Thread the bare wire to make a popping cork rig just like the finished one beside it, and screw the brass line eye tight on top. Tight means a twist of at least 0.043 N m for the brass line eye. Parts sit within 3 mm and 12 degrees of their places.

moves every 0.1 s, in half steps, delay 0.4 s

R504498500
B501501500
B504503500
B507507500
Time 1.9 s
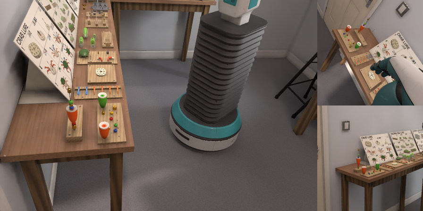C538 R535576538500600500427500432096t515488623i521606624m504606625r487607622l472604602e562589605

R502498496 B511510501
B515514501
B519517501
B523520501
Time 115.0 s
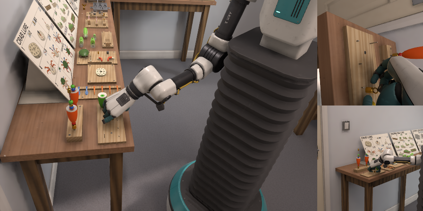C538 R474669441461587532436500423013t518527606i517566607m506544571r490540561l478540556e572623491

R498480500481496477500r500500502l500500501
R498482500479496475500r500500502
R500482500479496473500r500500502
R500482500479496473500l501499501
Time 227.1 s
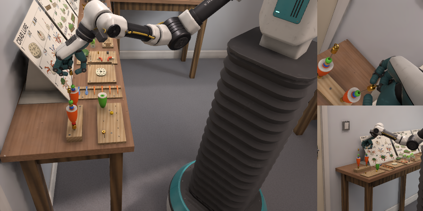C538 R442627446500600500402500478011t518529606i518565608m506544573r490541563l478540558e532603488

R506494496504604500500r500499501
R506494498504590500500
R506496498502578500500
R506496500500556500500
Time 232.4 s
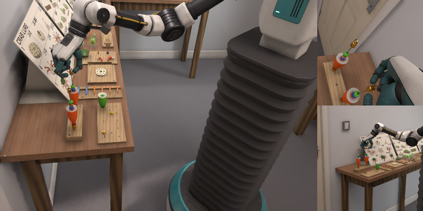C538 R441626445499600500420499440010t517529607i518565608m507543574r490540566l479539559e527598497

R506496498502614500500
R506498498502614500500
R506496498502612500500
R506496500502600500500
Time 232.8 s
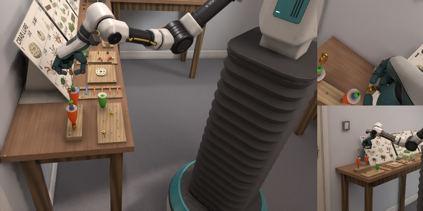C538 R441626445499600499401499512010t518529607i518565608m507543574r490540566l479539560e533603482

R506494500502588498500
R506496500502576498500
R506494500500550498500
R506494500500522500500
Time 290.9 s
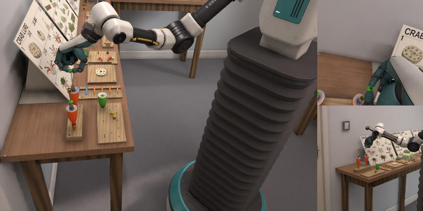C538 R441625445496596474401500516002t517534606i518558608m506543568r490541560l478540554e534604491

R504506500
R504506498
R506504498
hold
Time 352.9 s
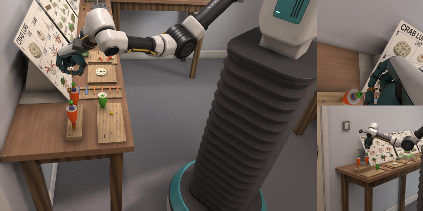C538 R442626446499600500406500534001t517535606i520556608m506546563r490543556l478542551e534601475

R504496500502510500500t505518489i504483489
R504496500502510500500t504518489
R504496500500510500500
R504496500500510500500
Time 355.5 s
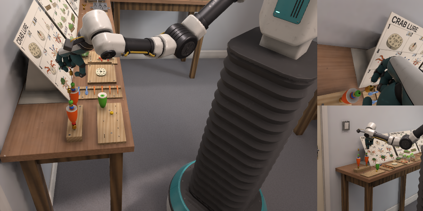C538 R442624446500600500412500548018t517524607i517570608m506544574r490540565l479539559e532598471

R581468514
R580478512
R572486509
R562488507
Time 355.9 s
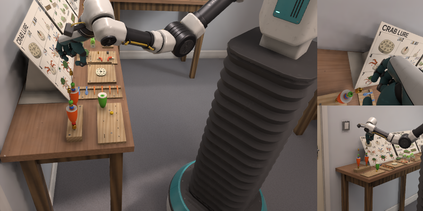C538 R446613446500600500412500548018t517524607i517570608m506544574r490540566l479539559e533599471

R548490506
R536490506
R522494503
hold
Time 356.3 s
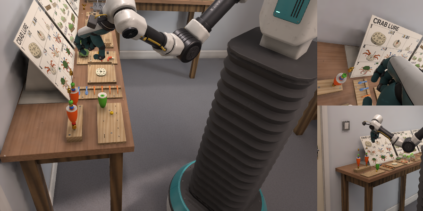C538 R461609449499600500412499548018t517524607i517570608m506544574r490540566l479539559e540605473

hold
R502496500
hold
hold
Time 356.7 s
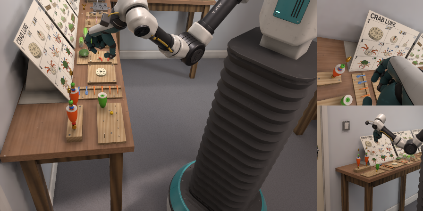C538 R467608450500600500412500548018t517524607i517570608m506544574r490540566l479539559e542607474

hold
R502496500
hold
hold
R502496498
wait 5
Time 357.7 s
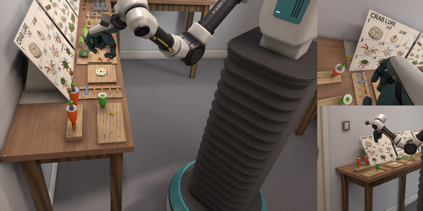C538 R466608449500600500412500548018t517524607i517570608m506544574r490540566l479539559e542607474

hold
hold
hold
hold
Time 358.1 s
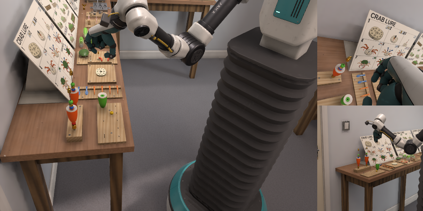C538 R466608449500600500412500548018t517524607i517570608m506544574r490540566l479539559e542607474

hold
hold
hold
hold
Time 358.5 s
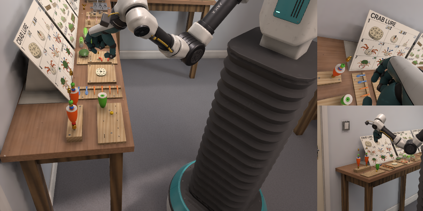C538 R466608449500600500412500548018t517524607i517570608m506544574r490540566l479539559e542607474

done
